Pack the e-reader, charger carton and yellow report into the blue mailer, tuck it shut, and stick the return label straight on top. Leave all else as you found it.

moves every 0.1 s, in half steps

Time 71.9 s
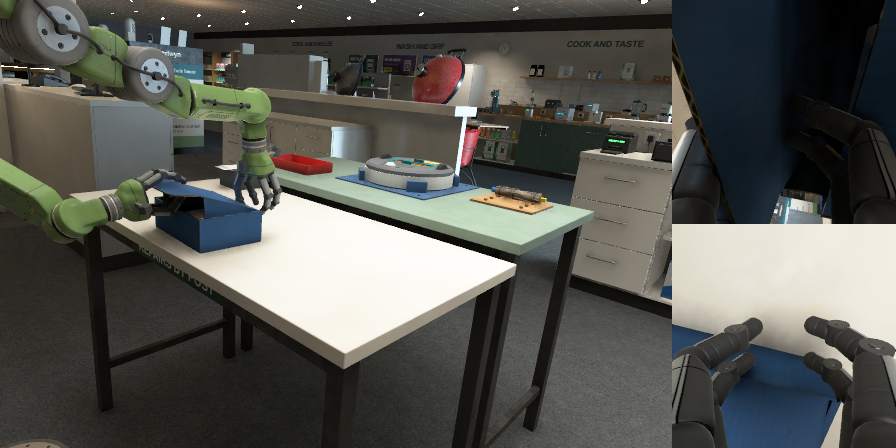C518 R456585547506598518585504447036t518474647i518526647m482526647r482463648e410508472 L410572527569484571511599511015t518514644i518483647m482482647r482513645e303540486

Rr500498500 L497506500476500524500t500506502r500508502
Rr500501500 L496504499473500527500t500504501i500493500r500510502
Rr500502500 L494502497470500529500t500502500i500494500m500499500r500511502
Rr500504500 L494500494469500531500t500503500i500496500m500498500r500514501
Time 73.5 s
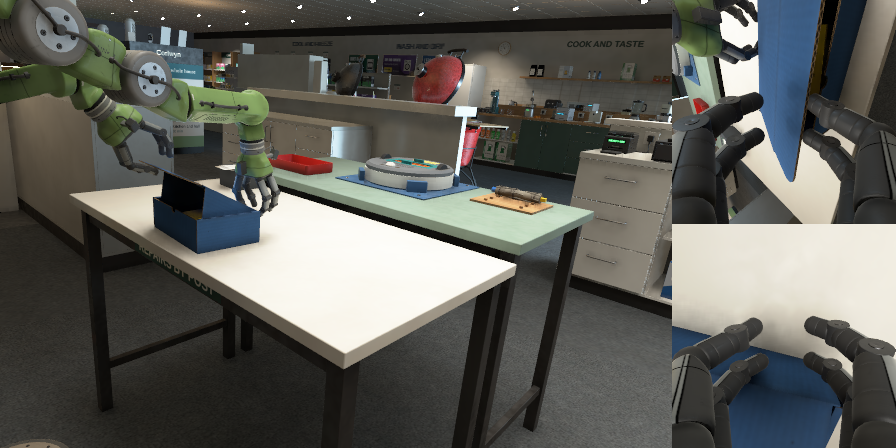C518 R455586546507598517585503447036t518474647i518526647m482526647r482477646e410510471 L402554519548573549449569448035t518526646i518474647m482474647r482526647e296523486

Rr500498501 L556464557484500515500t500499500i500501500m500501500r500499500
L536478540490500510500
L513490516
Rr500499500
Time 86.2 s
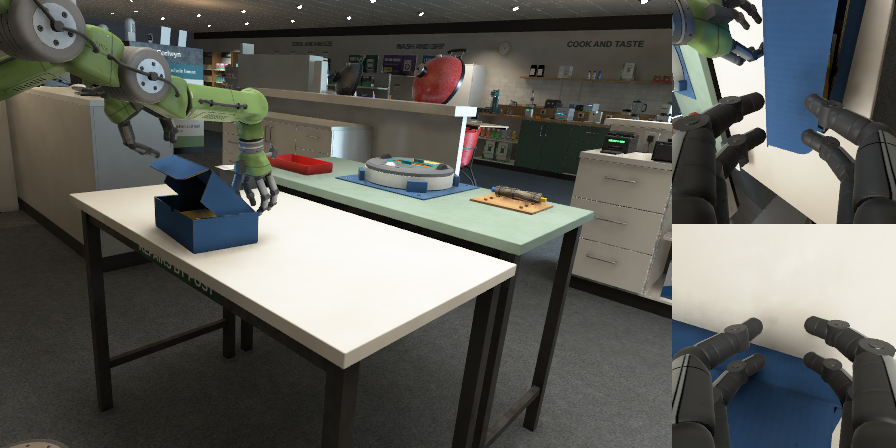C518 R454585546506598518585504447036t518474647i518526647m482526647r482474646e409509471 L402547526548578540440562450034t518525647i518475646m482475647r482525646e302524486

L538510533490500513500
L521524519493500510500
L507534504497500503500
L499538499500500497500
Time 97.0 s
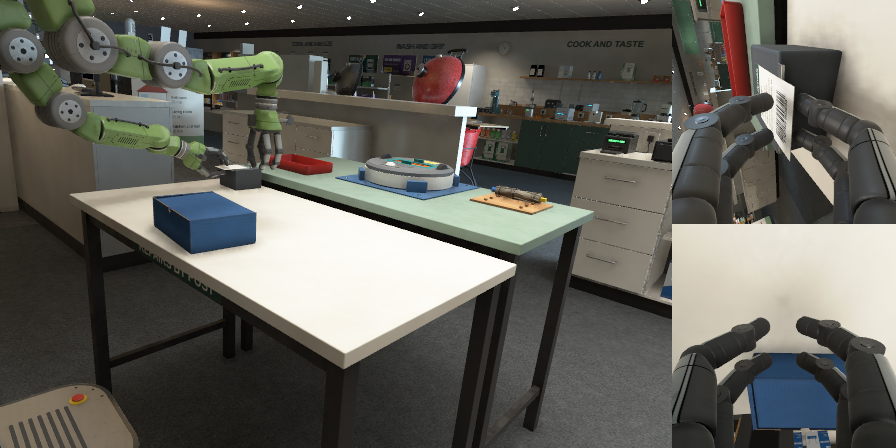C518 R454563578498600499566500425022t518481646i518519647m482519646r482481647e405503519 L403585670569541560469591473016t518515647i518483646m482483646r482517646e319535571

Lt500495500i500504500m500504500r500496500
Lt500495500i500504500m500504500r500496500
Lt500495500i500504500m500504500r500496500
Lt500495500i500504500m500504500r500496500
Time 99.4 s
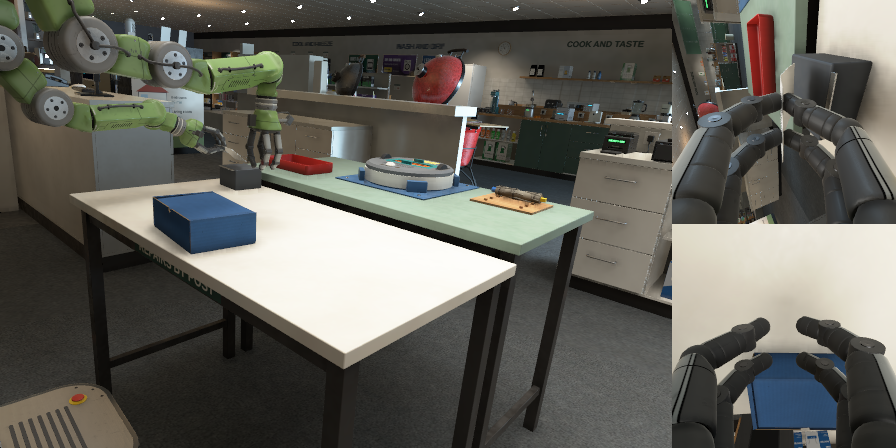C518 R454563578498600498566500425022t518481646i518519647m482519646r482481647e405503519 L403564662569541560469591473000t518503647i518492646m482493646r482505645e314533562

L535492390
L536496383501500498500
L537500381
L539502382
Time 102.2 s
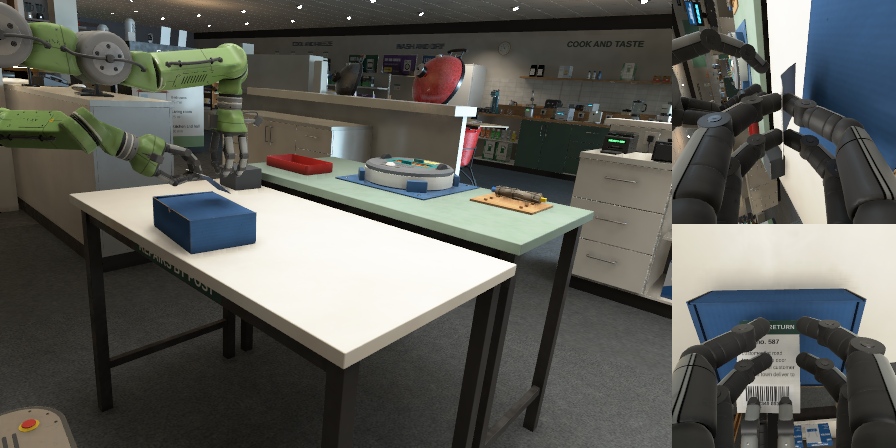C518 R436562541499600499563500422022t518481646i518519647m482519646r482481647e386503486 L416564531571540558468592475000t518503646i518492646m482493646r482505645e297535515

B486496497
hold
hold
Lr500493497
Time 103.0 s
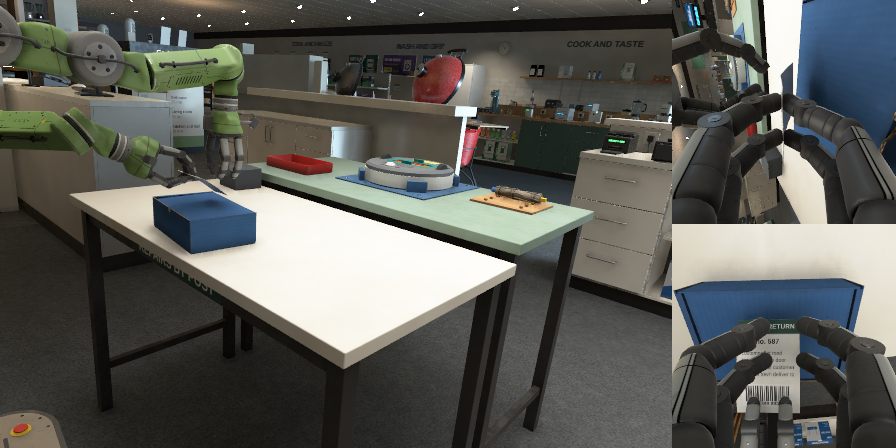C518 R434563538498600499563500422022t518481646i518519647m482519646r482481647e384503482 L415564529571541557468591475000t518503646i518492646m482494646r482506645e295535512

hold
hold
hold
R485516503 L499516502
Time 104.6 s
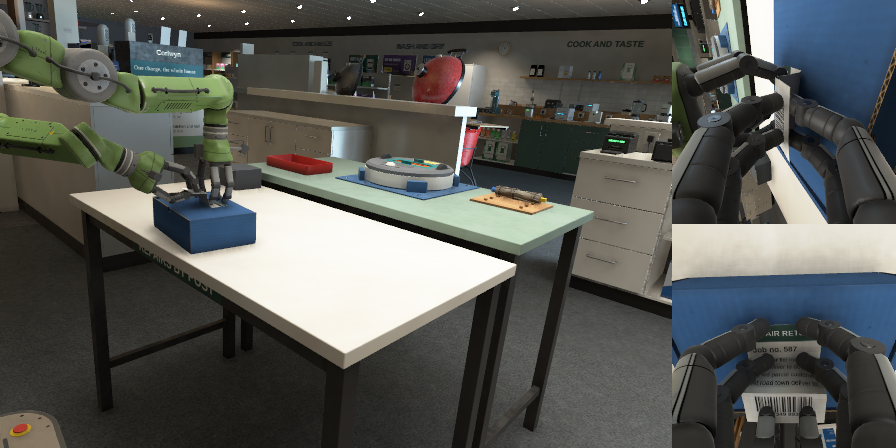C518 R428580540498600499562500422021t518481646i518518646m482519646r482483646e380511481 L416575530570545556465589472000t519505647i518492646m482493646r482507646e298536512

Ri500502501r500497502 Lt500501500i500498500m500498500r500501500
R495510493r500496502 Lt500502499i500497500m500497500r500502499
Lt500507499i500494500m500494500r500506500
Ri500502502 Lt500515499i500489500m500488500r500515500
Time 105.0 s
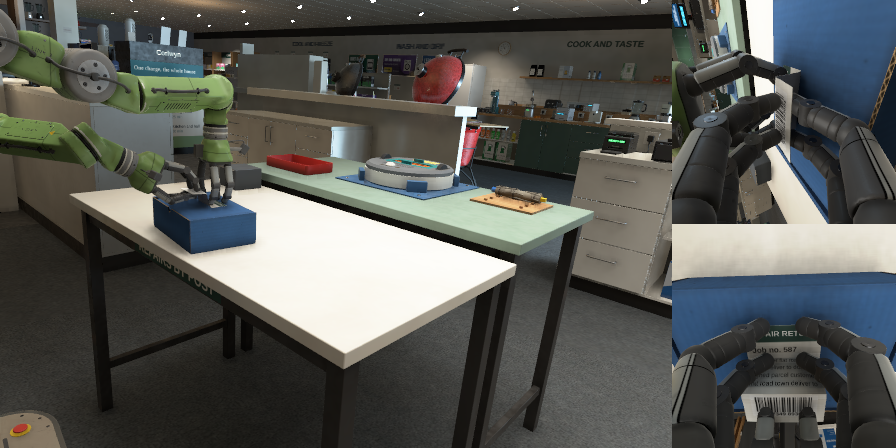C518 R428580540498600499562501422021t518481646i518518646m482519646r482482646e380511481 L416575530570545555464589472003t519508646i518489646m482490646r482509645e298536512

Ri500503502 Lt500516500m500490501r500517501
Rt500500501r500496501 Lt500514500i500495501r500515501
Lt500508500r500510501
Lm500501500r500504500
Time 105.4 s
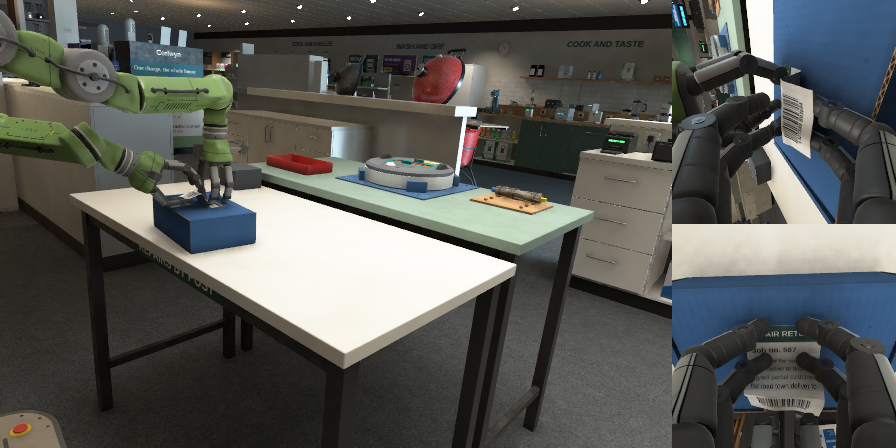C518 R428580540499600499562500422021t518481647i518518646m482519646r482480647e380511481 L416575530570545555464589472030t519526646i518480647m482480647r482526646e298536512

Lt500494499i500506498m500507498r500493499
Ri500504501 Lt500489498i500511496m500512496r500485497
Rr500499500 Lt500489498i500511496m500511496r500485497
Lt500493499r500489497
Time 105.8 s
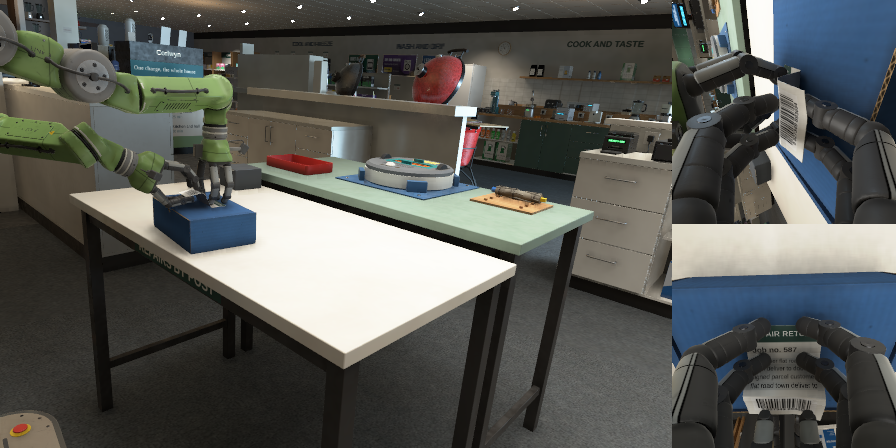C518 R428580540499600500562501422021t518481647i518518646m482519646r482479647e380511481 L416575530570545555464589472012t519517644i518489644m482490643r482517644e298536512

Ri500504502
Rr500500501 L497500497t500500501i500499501m500499501r500501501
Rr500501500 L491498492t500502501i500497502m500497502r500504502
Rr500502500 L486498489
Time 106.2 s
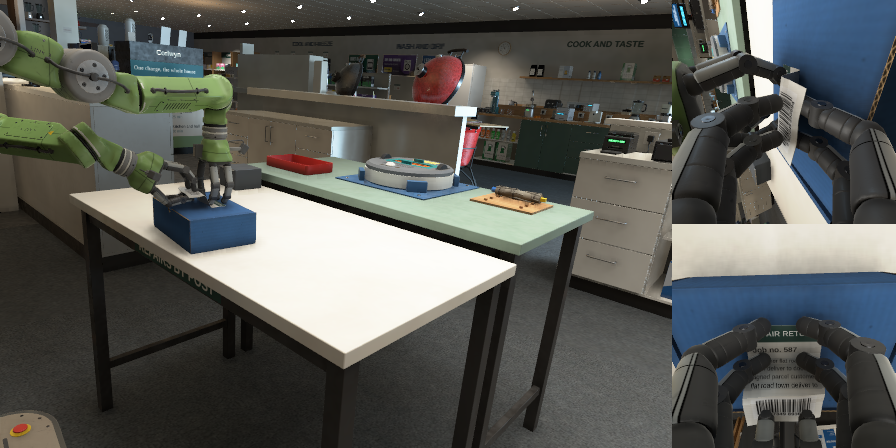C518 R428580540499600500562501422021t518482647i518518646m482519646r482479647e380511481 L415574530570545555464589472008t519515645i518491644m482491643r482513644e297536512

L484498487t500501501i500497502m500497502r500503502
L484500487t500501501
Rt501499500r500502499 L484500487i500498501m500498501r500502501
L484498487m500499501
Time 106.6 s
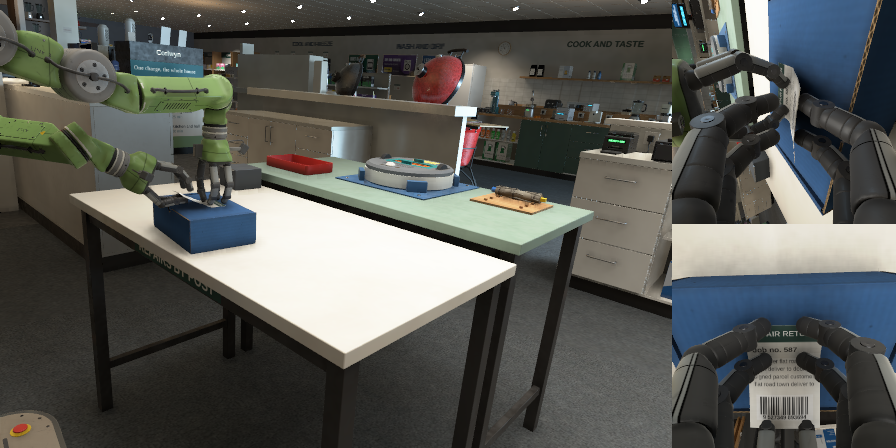C518 R428580540498600499562500422021t518482647i518519646m482519646r482481647e380511481 L412575527570545555465589472014t519518647i518488646m482489645r482518647e295536512

Rt500498500 L483496486r500499500
Ri500505502 L483498486
L484500487
L489500491
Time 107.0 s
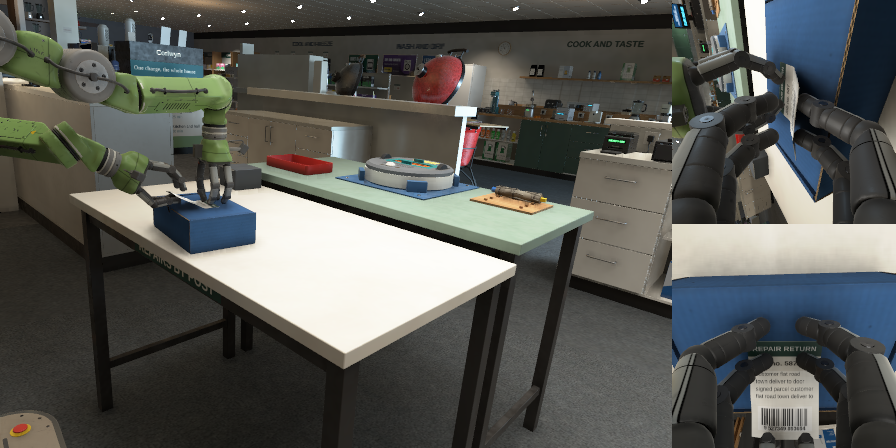C518 R428580540499600499562500422021t519481646i518518646m482519646r482481646e380511481 L409574525570545555465589472014t519517646i518487646m482488646r482517647e292536512

Ri500506502
hold
Lm500499500
hold
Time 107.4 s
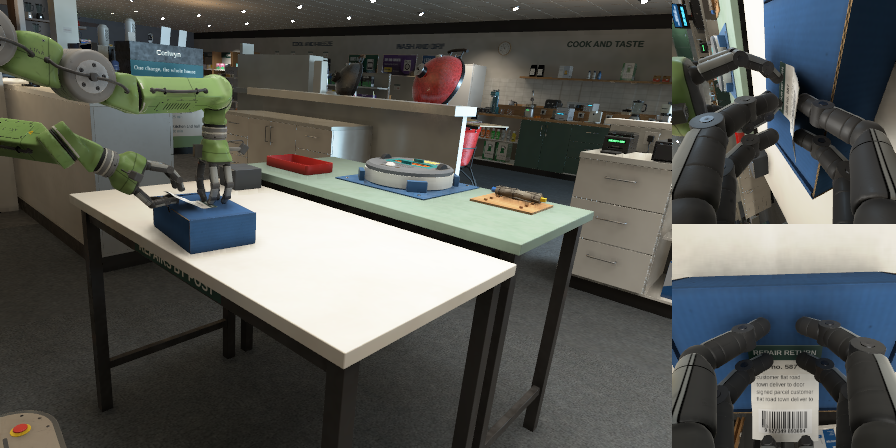C518 R428580540499600499562500422021t519481646i518518646m482519646r482481646e380511481 L408574524570545555464589472014t519517646i518487646m482488646r482517647e292536512

Rt500499501i500507503
hold
hold
hold
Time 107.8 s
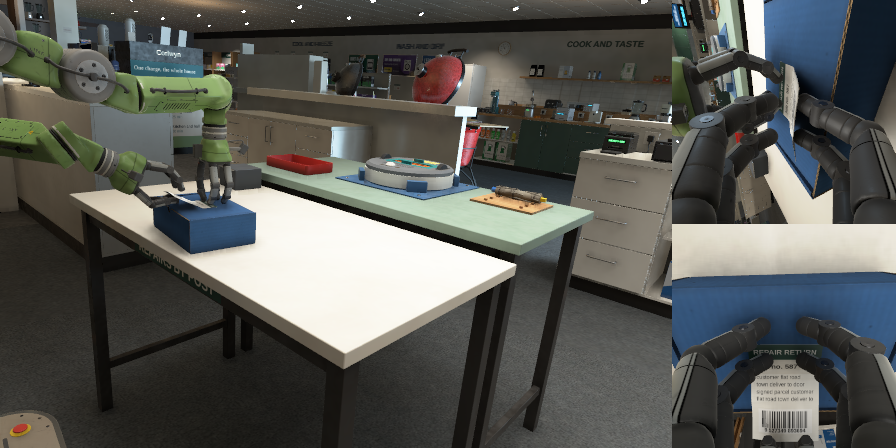C518 R428580540499600499562500422021t519481647i518518646m482519646r482481646e380511481 L408574524570545555464589472014t519517646i518487646m482487646r482517647e292536512

R498486496 L502502501t500498500i500501500m500502500r500498499
R500462497 L505502504t500497499i500504499m500505499r500496498
R507440503i500502500 Lt500497499r500495498
R515432507t500500499i500496498 Lt500497499i500504499m500505498r500496499
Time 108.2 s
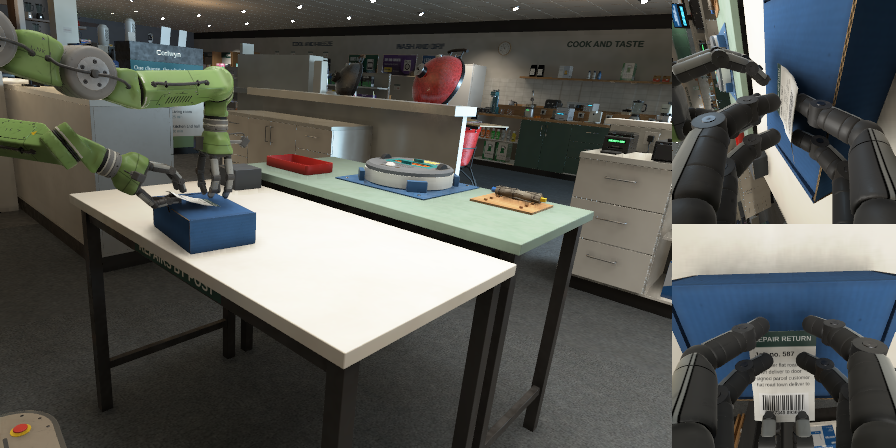C518 R429574540498600499562500422028t519480647i518524649m482519646r482481646e380509481 L409575525570546555464589472009t519515645i518490645m482490645r482514645e292536512

R520430511i500495498 Lm500503499
R521432512 L497498500t500498500r500498500
R514458508 Li500502500m500501500
R506484502t500501500 L500496500t500499500m500501500
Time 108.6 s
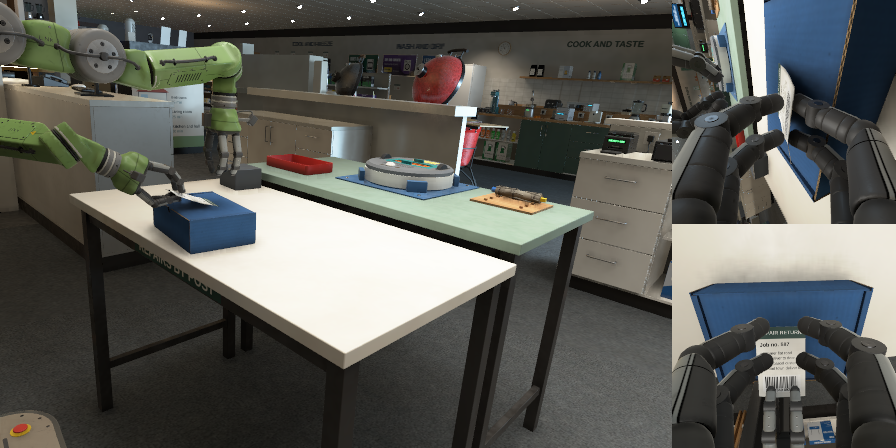C518 R433561542498600499562500422023t519480646i518520647m482519646r482481646e384501484 L409575525570545555464589472004t519512645i518492645m482493644r482511645e292536512

R498498499 L502484501501500498500t500499500m500502500r500498500
L506470505503500497500t500498500i500502500
L509464508504500495500
L511462509504500495500m500502500r500498500
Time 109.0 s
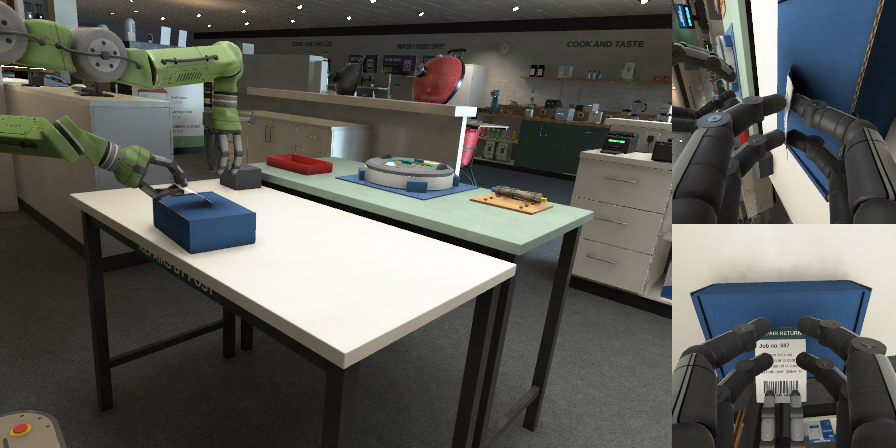C518 R433561542498600499562500422022t519481646i518520647m482519646r482481646e384501484 L411570526571543556466590473000t519510645i518494645m482495645r482510645e292536512

L514460511t500498499i500502499m500503499r500497499
L517464514503500497500t500497499i500503498m500504498r500496498
L519482518i500504498m500505498r500495498
L521500519t500497499
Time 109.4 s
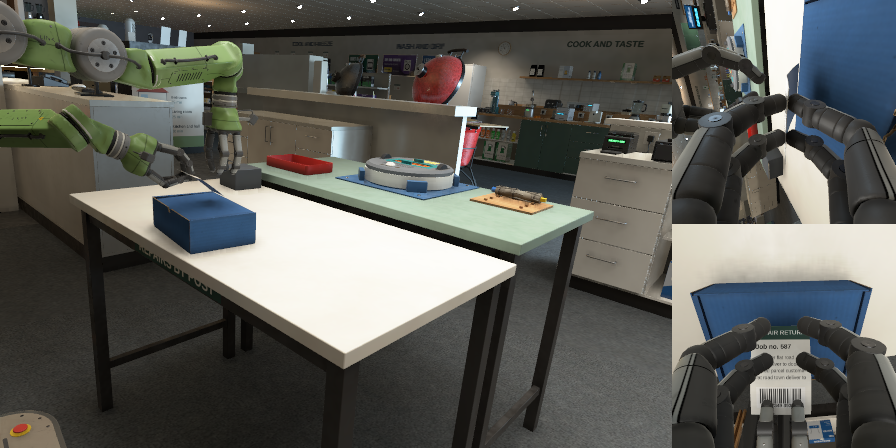C518 R433561542498600499562500422022t519481646i518520647m482519646r482481646e384501485 L414563529571541557468591475000t519509645i518495644m482495644r482509645e295535512

L514504511
L505502504
hold
hold
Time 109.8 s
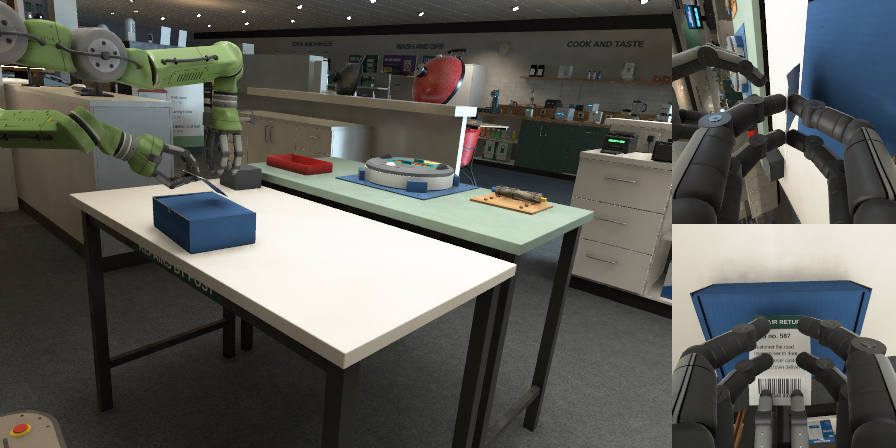C518 R433561542498600499562500422022t519481646i518520647m482519646r482481646e384501484 L417564531571541557468591475000t519509645i518495644m482496645r482509645e296535512

hold
hold
L497498497
R497498500
hold
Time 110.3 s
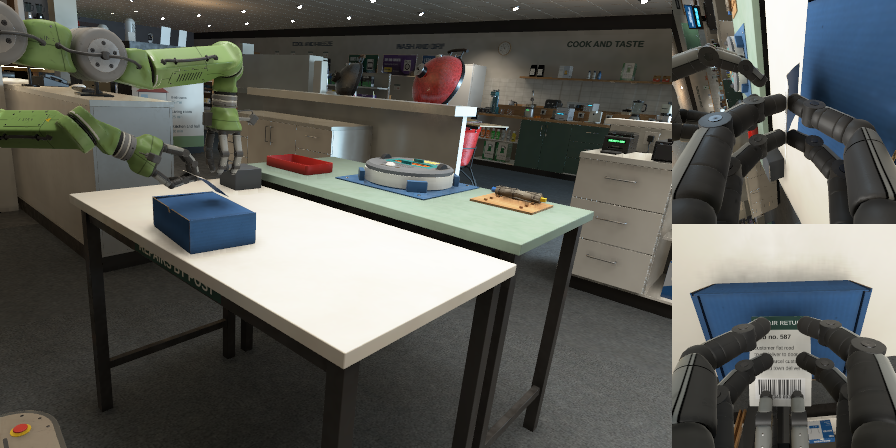C518 R433561543498600499562500422022t519481646i518520647m482519646r482481646e384501485 L416564531571541557468591475000t519509645i518495644m482496645r482509645e296535512

hold
hold
R497512500504500495500 L498514496500496500500
R499522502509500489500 L499528494500494500500
R497528500510500488500 L501530493
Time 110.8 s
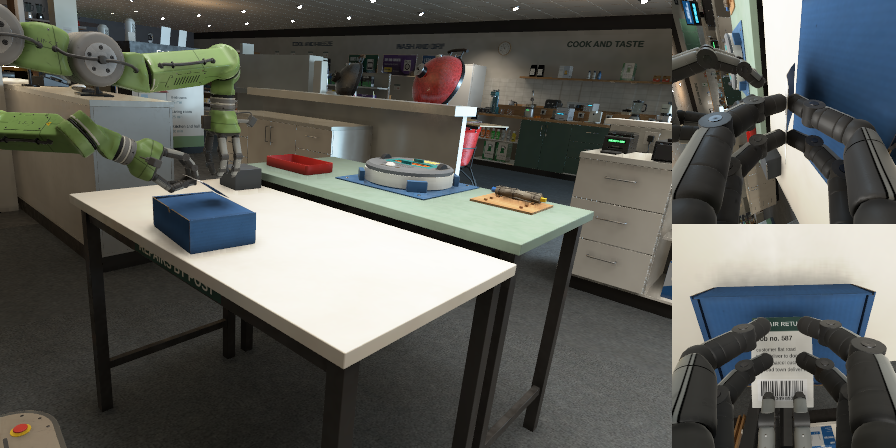C518 R433564543501600501562500422022t519481646i518520647m482519646r482481646e382504483 L416567530570541558468591474000t519509645i518495644m482496645r482509645e297535511

R498528499509500489500 L500526497497498500500
R497534500506502492500 L498522499496498502500
R497538500505502494500 L497520500496498505500
R496542499 L499516502
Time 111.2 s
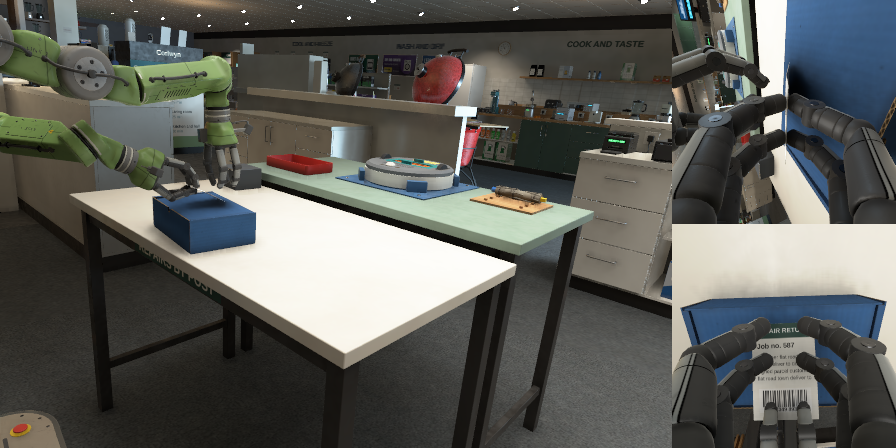C518 R433571543507600506562500421022t519481646i518520647m482519646r482481646e379510480 L416572530569543559467590472000t519509645i518495644m482496645r482509645e299535511

R497542497 L502510501497500503500
R497536497 L502506501
R498528499 L502502501
R498520499
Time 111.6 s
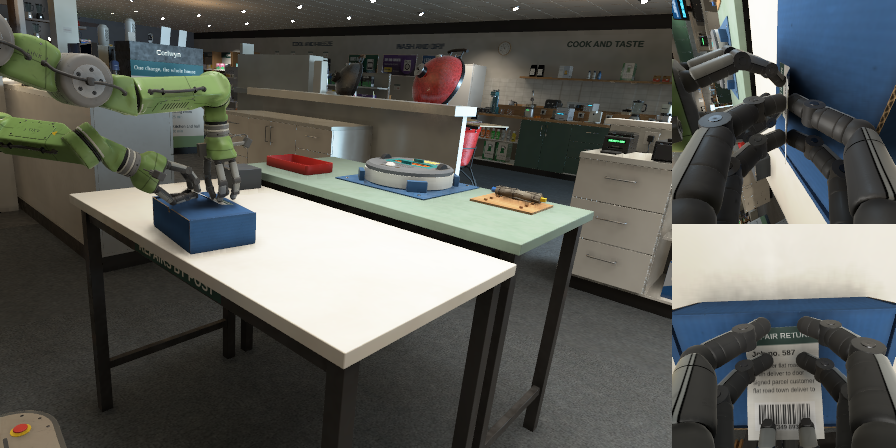C518 R433579543508599506562500421022t519481646i518520647m482519646r482481646e379513480 L417574530568545558466589471000t519509645i518495644m482496645r482509645e300535511

R497518497 Lt500498500i500503499m500503499r500496499
Lt500499500i500501500m500501500r500499500
Rr500499501 Lt500501500i500499500m500499500r500501500
Rm500501501 Li500499500m500499500
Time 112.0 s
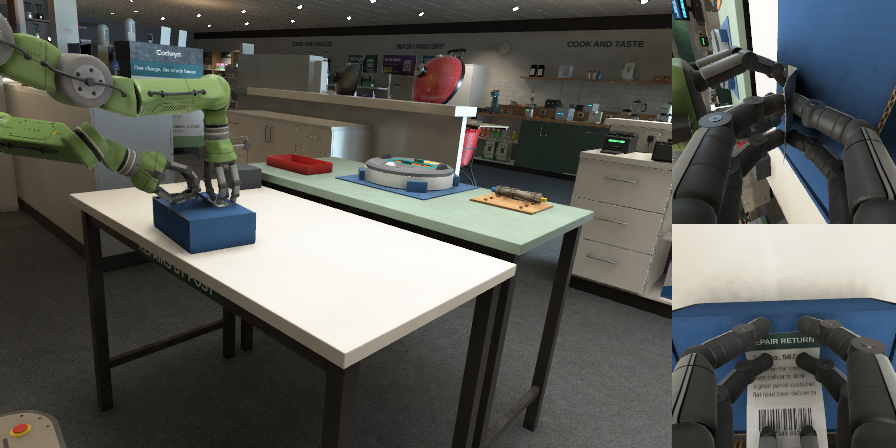C518 R433580543508599507561500421022t519481646i518520647m482519646r482482646e379513480 L417574530568545558466589471000t519510645i518495645m482495645r482510645e300535511

R497510497 Lt500502500i500498500m500498500r500502500
Lt500503500i500497500m500497500r500503500
Lt500507500i500491500m500492500r500507500
Rm500501502 Lt500511501i500488501m500487501r500512501
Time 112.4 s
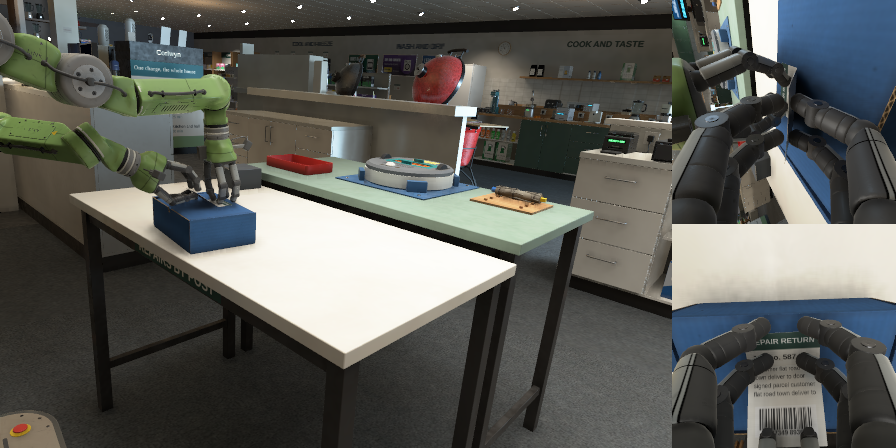C518 R433580543508599507561500421022t519481646i518520647m482519646r482482646e379513480 L417574530568545558466589471006t519513645i518491644m482492645r482513645e300535511

Lt500512501i500489502r500513501
Lt500510501m500492501r500511501
Rr500498502 Lt500507501i500496501m500496501r500508501
Lt500503500i500500501m500500501r500503500
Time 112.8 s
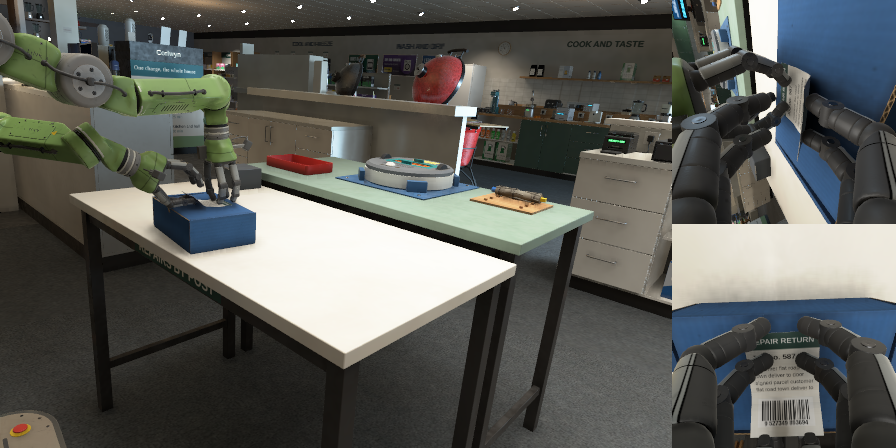C518 R433580543508599507561500421022t519481646i518520647m482518646r482482646e379513480 L417574530568545558466589471029t519526646i518481646m482481646r482526646e300535511

Lt500494499i500506499m500506499r500492499
Rr500497501 Lt500489497i500512496m500512496r500485496
Lt500488497i500513495m500513495r500484496
Rm500502502 Lt500493498r500490497
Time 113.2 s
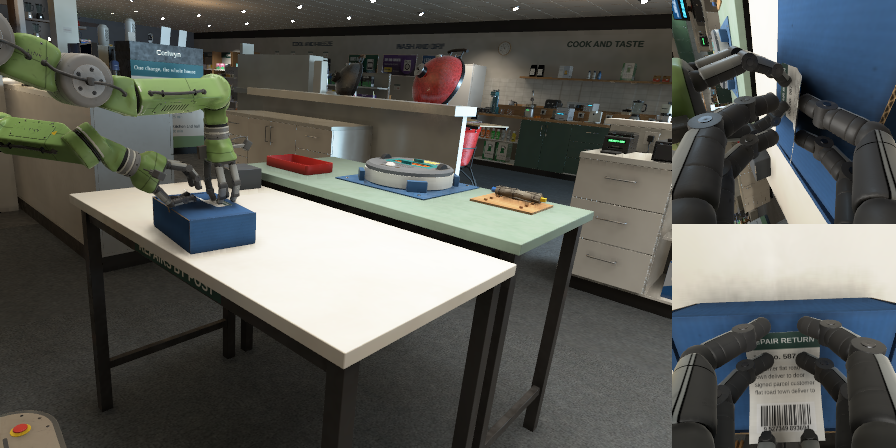C518 R433580543508599507561500421022t519481646i518520647m482518647r482482647e379513480 L417574530568545558466589471011t519517644i518490643m482490643r482516644e300535511

Lt500497500i500503499m500503499r500496499
Rm500502501r500497501 L495500496t500500501i500499501m500499501r500500501
Rm500503501 L491500492t500502500i500497501m500497501r500503500
Rr500496501 L488498490t500502500r500502500
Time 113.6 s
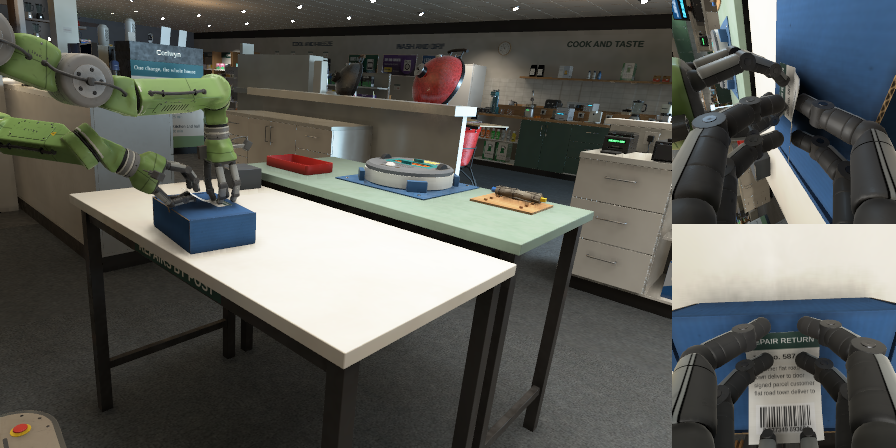C518 R433580543508599506561500421022t519481646i518520647m482518646r482482647e379513480 L417574530568545558466589471009t519517645i518492643m482492643r482515645e300536511

Rr500496501 L488496490t500501499i500497500m500497500r500501499
L484496487t500498499i500499500m500499500r500498499
Rm500503502 L481494485i500499500m500499500r500498498
L481494485t500501499i500497501m500497501r500501499
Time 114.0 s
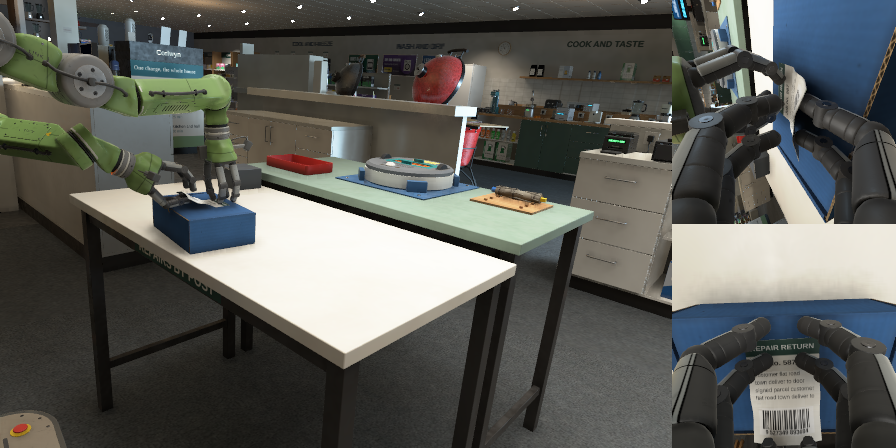C518 R433580544507600506562500421022t519481646i518520647m482518646r482481646e379513480 L414574528568545558466589471013t519519645i518490643m482490643r482518645e298536511

Rm500504502 L484498487
Rm500505502 L487498487t500502499r500501499
L487498487m500498500
L489498488i500499500r500500499
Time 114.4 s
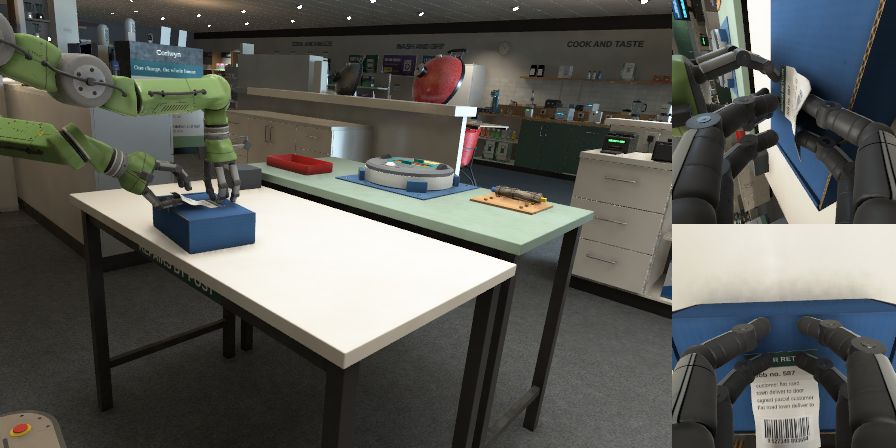C518 R433580544508599507562500421022t519481646i518520647m482518646r482481646e379513480 L412574526568545558466589471018t518522645i518488644m482487644r482520645e296536511

L492498494t500499499r500499499
Rm500506503r500497502 Lr500499499
Rr500497502 Lt500498500
L498500499499500502500t500498500r500499498
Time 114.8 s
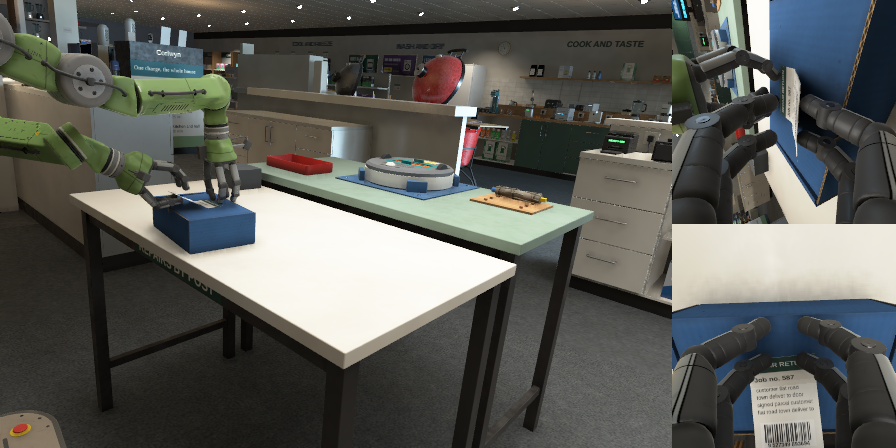C518 R433580544508599507562500421022t519481646i518520647m482519647r482480647e379513480 L411574525568545558466589471018t518521644i518487644m482486643r482520644e295536511

Lt500498500
Rm500506502
Lt500500501i500496501m500496501r500500501
Lt500503502i500492502m500493502r500502503
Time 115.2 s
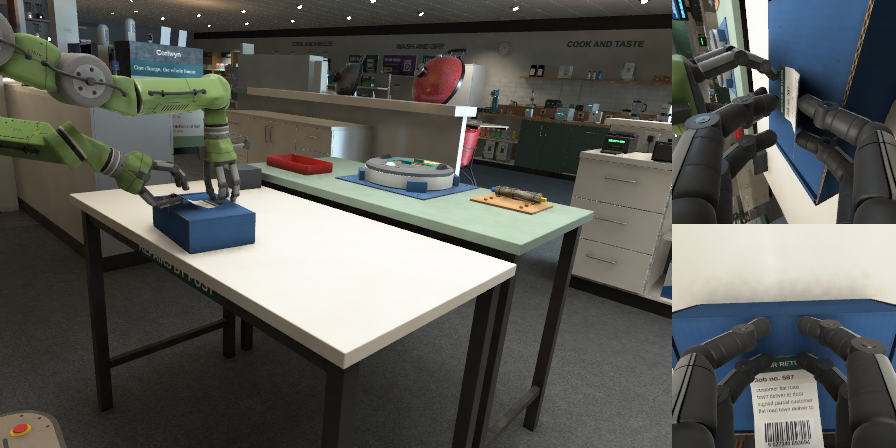C518 R433580544508599507562500421022t519481646i518520647m482519647r482481647e379513480 L411574525568545558466589470017t518519644i518486644m482486644r482519643e295536511

R498504496496498502500 Lt500501503i500499503m500499503r500502504
R500482497490498510500r500497501 L502502501t500499501i500501502m500500502r500500502
R501458498489500514500m500505501 Lt500497501m500502501r500497501
R503438500492500514500m500499499r500501499 Lt500495500i500505500m500504500r500495500
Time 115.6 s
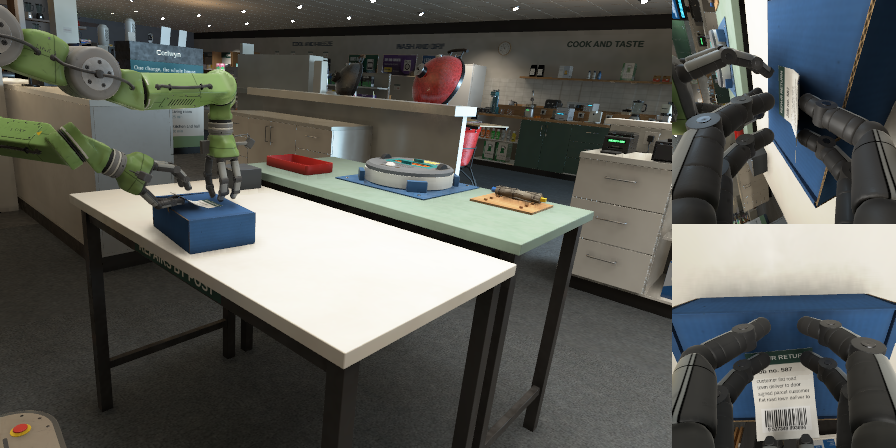C518 R433576543502600501562500422022t519481646i518520647m482524649r482478648e382508483 L411575525568546558465589470019t518519646i518484647m482483646r482521646e296536511

R498434496492500509500m500496499r500502499 Li500505500m500504500
R498430493m500496499 Lt500495500i500505500m500504500r500495500
R496442492m500497499 Lt500495500i500505500m500504500r500495500
R497468495r500501500 L498500499t500495500i500505500m500504500r500495500
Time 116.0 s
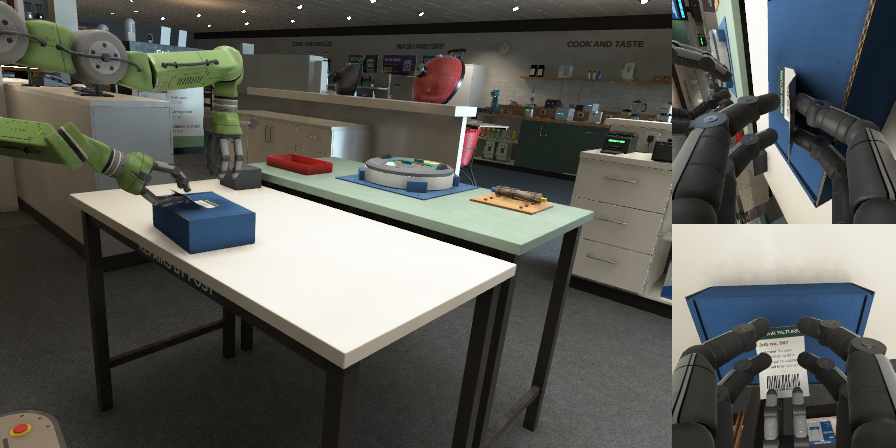C518 R433563542498600498562500422022t519481646i518520647m482520647r482480647e384502484 L411574525568545558466589470008t518514647i518490647m482488646r482515647e295536511

Lt500495500i500505500m500504500r500495500
Lt500495500i500505500m500505500r500495500
Lt500495500m500505500r500495500
Lt500495500i500501500m500505500r500495500
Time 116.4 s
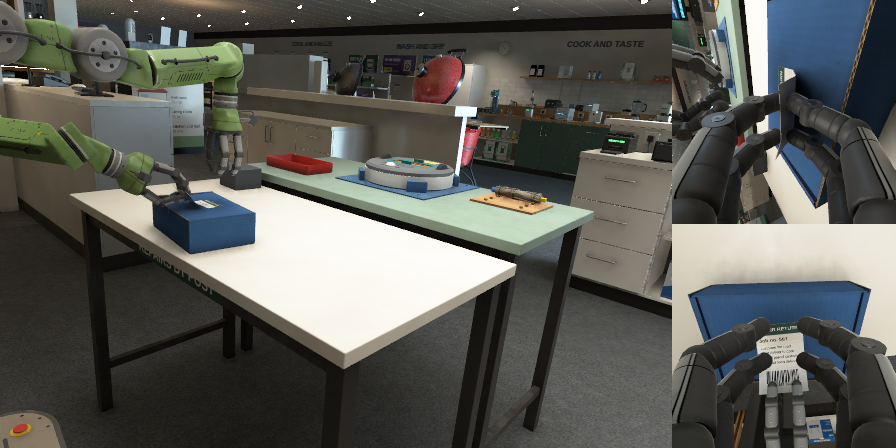C518 R433562542498600498562500422022t519481646i518520647m482519647r482481647e384501485 L411575525568546558465589470000t518508647i518493648m482493647r482510647e296536511

L497490503501504498500t500499500r500495500
L501474508504510495500t500497498i500506497m500504498r500497498
L504460514505510494500t500494497i500512495m500508496r500493497
L507450513504508495500t500491495i500515493m500512493r500488494
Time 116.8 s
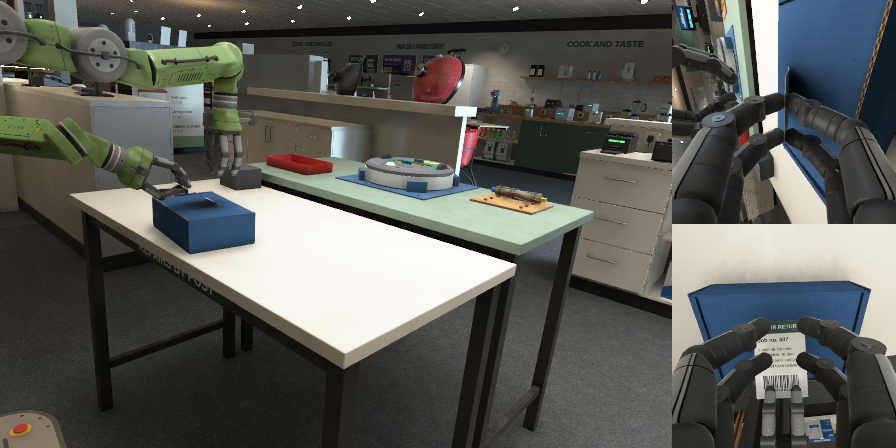C518 R433562542498600498562500422022t519481646i518520647m482519647r482481647e384501485 L412570527572543555466590474000t518507647i518494647m482494646r482508647e293536512

L508454512503504497500t500490495i500515493m500512494r500487494
L509472508503502497500
L508488506
L503494503
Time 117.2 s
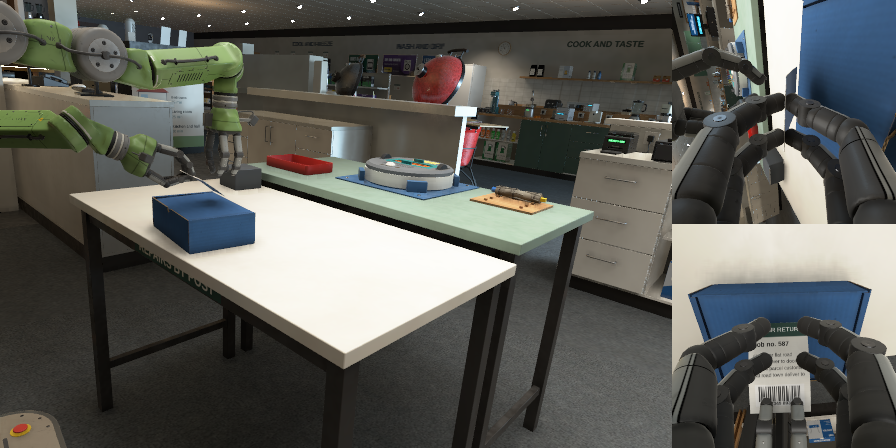C518 R433562542498600498562500422022t519481646i518520647m482519647r482481647e384501485 L414564529574541554467591476000t518507646i518495647m482495646r482507646e293535512

hold
hold
L498500499
R496500499501500498500 L498506499
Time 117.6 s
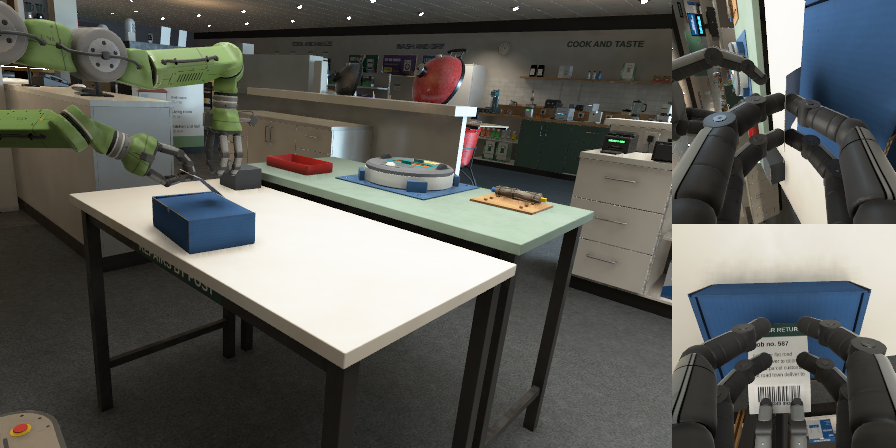C518 R433562542498600498562500422022t519481646i518520647m482519647r482481647e384501485 L414563529574541554467591476000t518507646i518495647m482495646r482507646e293535512

R494506498503500497500 L500520500
R491510495503500497500 L500530500
R488510496503500497500 L500528500497500503500
R488508496504502495500 L500524500496500505500
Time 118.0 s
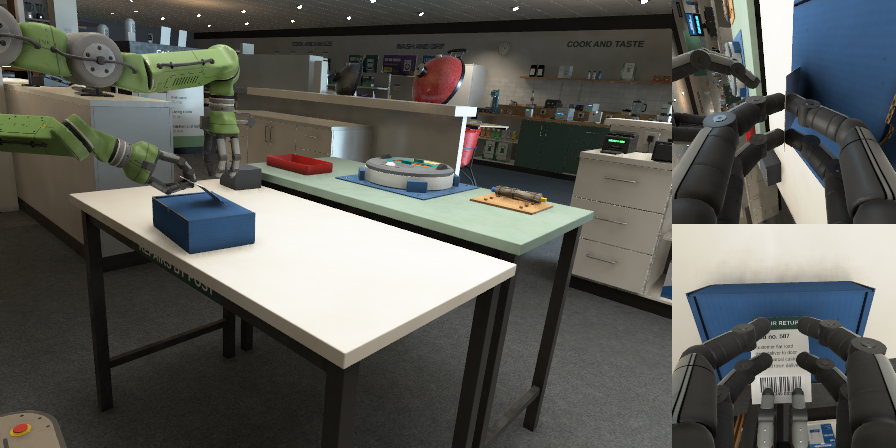C518 R432564542500600500562500422022t519481646i518520647m482519647r482481647e382504483 L415569529573542554467591475000t518507646i518495647m482495646r482507646e294536512

R488510496504502495500 L500520500495500506500
R491508495503500497500 L500518500495500506500
R494504498 L500516500495500506500
L499514502495500506500
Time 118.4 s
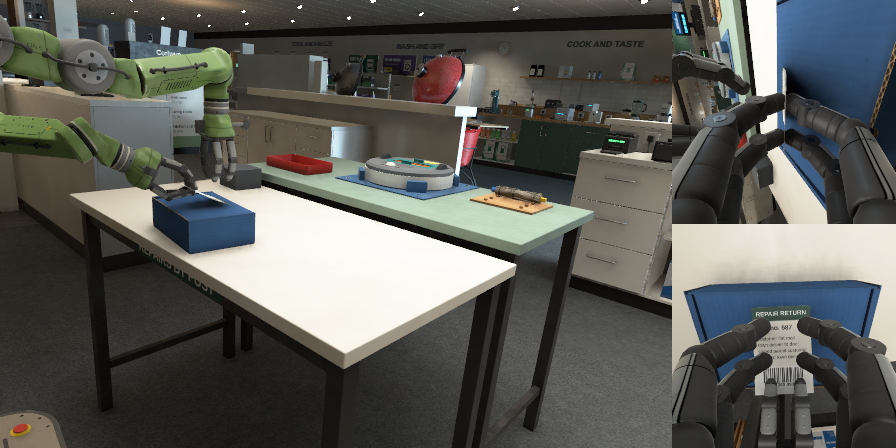C518 R431565541502600502562500421022t519481646i518520647m482519647r482481647e380507481 L415573529571547553463588472000t518507646i518495647m482495646r482507646e295536512

L502510501496500505500
R498504499 L502508501497500503500t500495498i500507497m500506497r500493497
R495516496 L502504501t500499500i500501500m500501500r500499500
R494526495 L500500503t500501500i500499500m500499500r500501500
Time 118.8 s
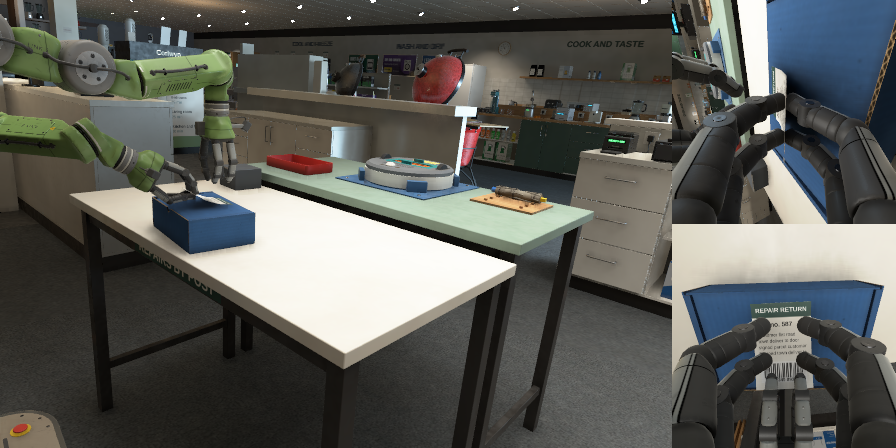C518 R430567541502600501562500421022t519481646i518520647m482519647r482481647e380507481 L416575530570550552460587470000t518507647i518495647m482495646r482507646e296536512

R494530495 L502498501t500502500i500498500m500498500r500502500
R494530495 L502500501t500502500i500498500m500498500r500502500
R492528494 Lt500503500i500497500m500497500r500503500
R492526494 Lt500509500i500490500m500491500r500509500
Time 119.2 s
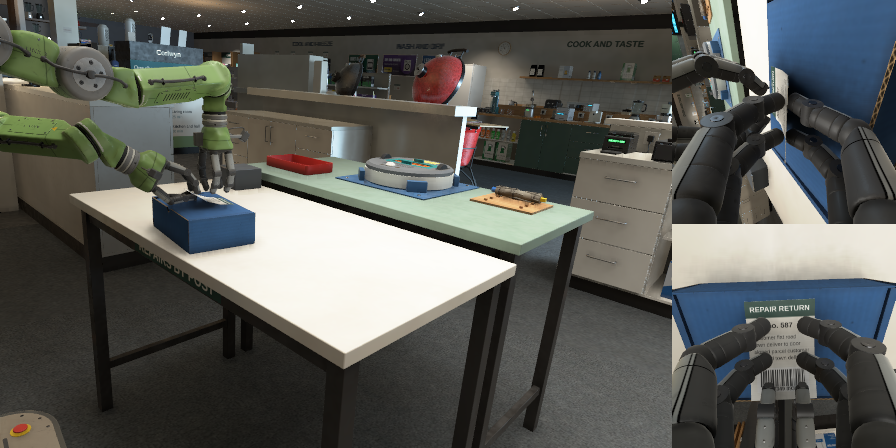C518 R429574540502600501562500421022t519481646i518520647m482519647r482481647e379510480 L416575530570550552460587470001t518509647i518492647m482492646r482510646e297535512

R489524494 Lt500514499i500488499m500488500r500514499
R491520495 Lt500514499r500515499
R494520495 Lt500510499i500494500r500512500
R495520496
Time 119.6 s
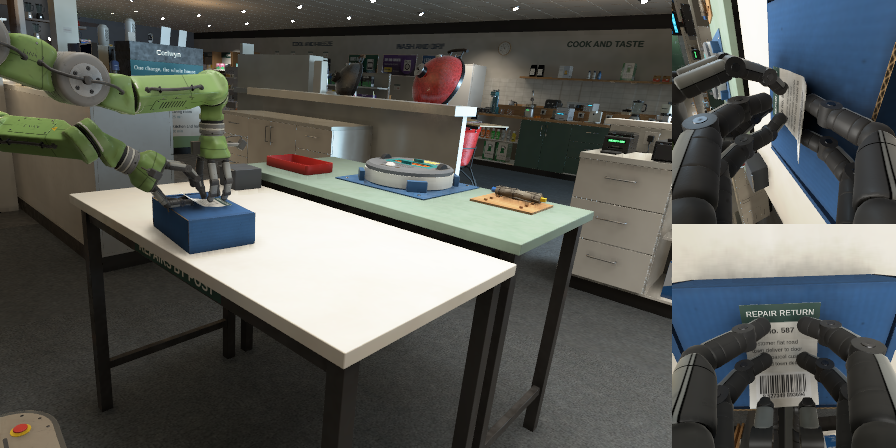C518 R428579539502600501562500421022t519481646i518520647m482519647r482481647e378513479 L416575530570550552460587470027t518525646i518481646m482481646r482524646e297535512

R498520499 Lt500499500i500503499m500503499r500499500
R498514499 Lt500493499i500509497m500509497r500490498
R497512497 Lt500488498i500514496m500513496r500483496
hold
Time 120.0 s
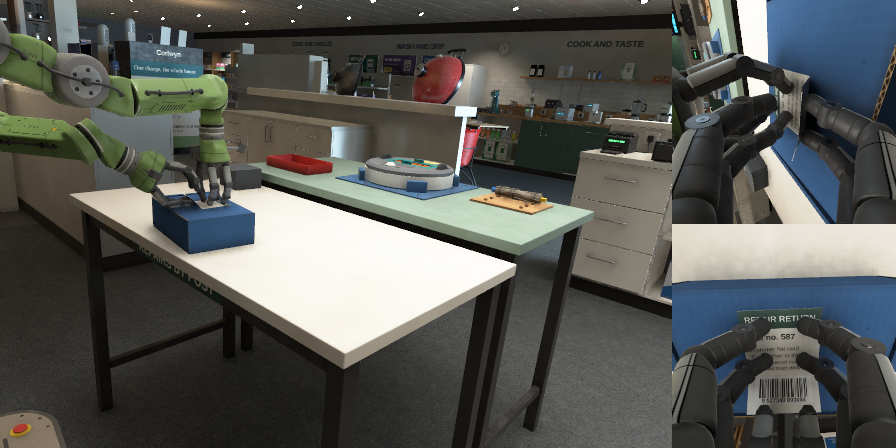C518 R428580540502600502562500421022t519481646i518519646m482519646r482481646e378513479 L416576530570550552460587470018t518522646i518488644m482488644r482522646e297535512

L498494499t500492498i500507498m500507498r500487496
Lt500494499m500504500r500490497
L495492496t500497500i500498502m500499502r500494499
L494490495t500498500i500496502m500497502r500496499
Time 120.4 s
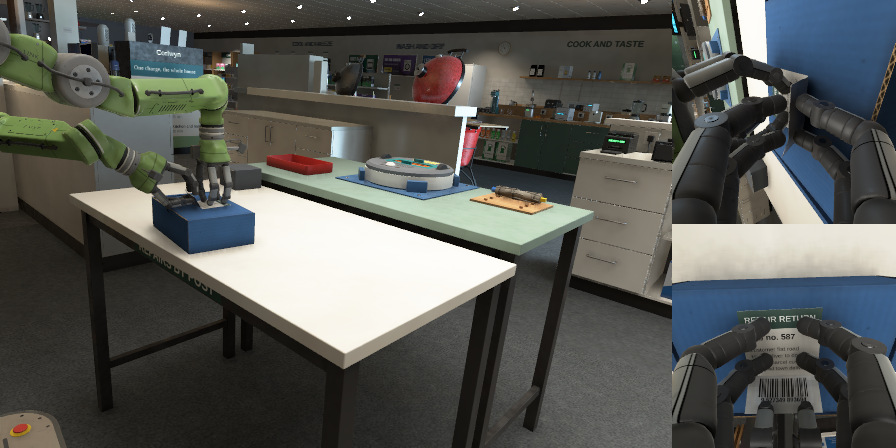C518 R428580540502600502562500421022t519481646i518519646m482519646r482481646e378513479 L416576530570550552460587470007t519517646i518494643m482494643r482517646e297536512

L491490492i500496502m500496502r500497499
L491494492t500502500i500494502m500493502r500498499
L491496492t500504501i500490502m500490502r500499499
L489496491t500504501i500489502m500489502r500500499
